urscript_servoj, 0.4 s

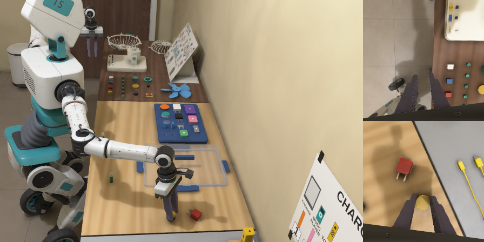R joints 90 108 -87 65 -95 82 16, 205 -807 36, 11 -18 -98, -86 -51 0, 34. L joints 138 71 -120 103 -73 102 102, 400 400 162, 1 0 -100, 95 -31 0, 26. Torso joints 208. Base. Camera -403 -1572 1091, 52 66 -55, 82 -56 10
servoj([1.5747, 1.8874, -1.5135, 1.1383, -1.6577, 1.4248, 0.2873]) # right
rq_move(187) # right
servoj([2.4048, 1.2392, -2.0962, 1.8002, -1.2688, 1.7760, 1.7811]) # left
rq_move(204) # left
set_torso([0.208])
set_base([0.000, 0.000, 0.0000])

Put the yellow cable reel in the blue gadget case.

servoj([1.5448, 1.8800, -1.2987, 1.1799, -1.7106, 1.5981, 0.2455]) # right
rq_move(208) # right
set_base([0.000, 0.000, 0.0001])
